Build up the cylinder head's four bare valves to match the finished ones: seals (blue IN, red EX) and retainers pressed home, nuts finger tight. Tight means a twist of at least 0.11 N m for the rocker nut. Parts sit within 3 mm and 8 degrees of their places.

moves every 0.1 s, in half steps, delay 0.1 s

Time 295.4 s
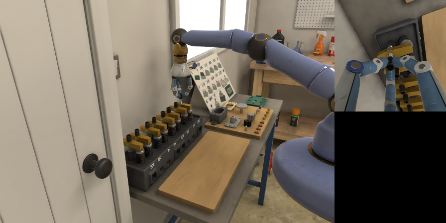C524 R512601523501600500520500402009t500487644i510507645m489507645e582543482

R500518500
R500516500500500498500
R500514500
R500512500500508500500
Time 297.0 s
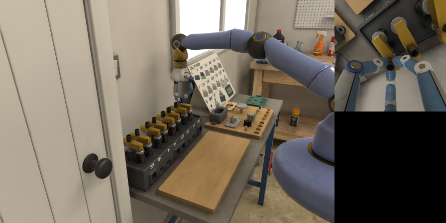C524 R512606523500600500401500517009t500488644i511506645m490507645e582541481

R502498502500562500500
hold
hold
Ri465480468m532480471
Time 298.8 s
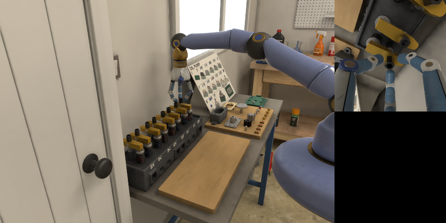C524 R511605524500600500414500551029t500478646i520512647m481511646e579542480

R472500503
R485502510t500507498
R495502513t500508497e454546467
Rt500508497e471532477
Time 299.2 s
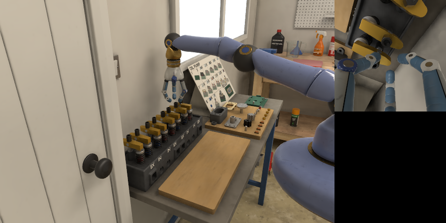C524 R504605524500600499414501551033t500472648i520512647m481511647e567552474

hold
hold
hold
hold
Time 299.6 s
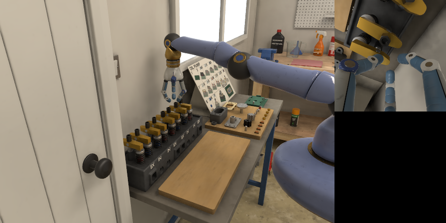C524 R504605524500600499414500551029t500478646i520512647m481511647e563556471

hold
Rt500501500
hold
Rt500498501
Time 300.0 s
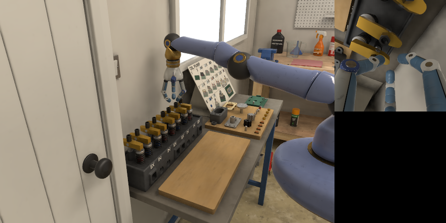C524 R504605525500600500414500551027t500481645i520512647m481511647e563556471

Rt500497501
Rt500496502
R504500504t500495502e488514487 B501500500
R506500503t500494502e479526478
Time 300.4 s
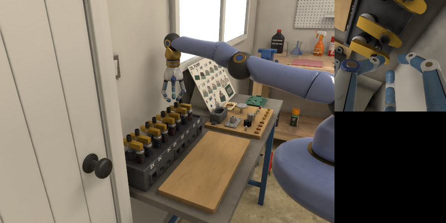C524 R504605525500600500414500551027t500481645i520512647m481511647e563556471

R506500501e482522482 B502499500
R508502501t500494502e491516491 B502499500
Rt500493502e498508498
Rt500493502
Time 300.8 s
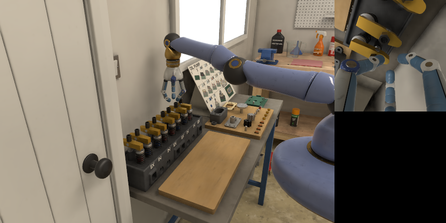C524 R504605525500600500414500551028t500480646i520512647m481511647e559560468

Rt500492502
Rt500491503
Rt500490503
hold
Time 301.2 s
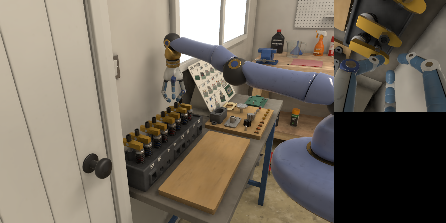C524 R504605525500600500414500551028t500480645i520512647m481511647e559560468

Rt500489503
hold
Rt500488503
R507500505
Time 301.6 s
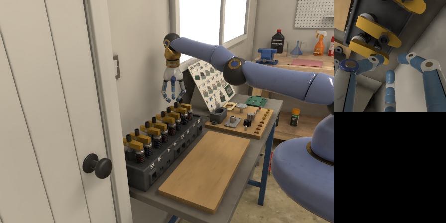C524 R504605525500600500414500551028t500479646i520512647m481511647e559560468

Rt500488504
R502500502
hold
hold
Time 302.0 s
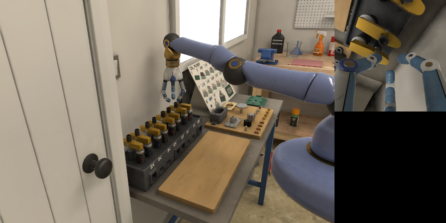C524 R503605524500600500414500551033t500473648i520512647m481511647e559560468

Rt500495501
Rt500497500
Rt500498500
Rt500499500
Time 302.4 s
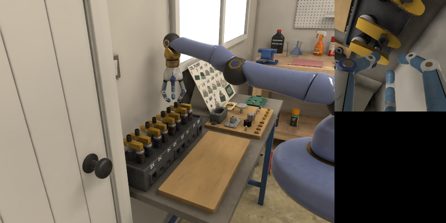C524 R503605524500600500414500551034t500471648i520512647m481511647e559560468

R504498504t500501500
R504496502t500502499
Rt500503499
R502498502t500503499
Rt500504499
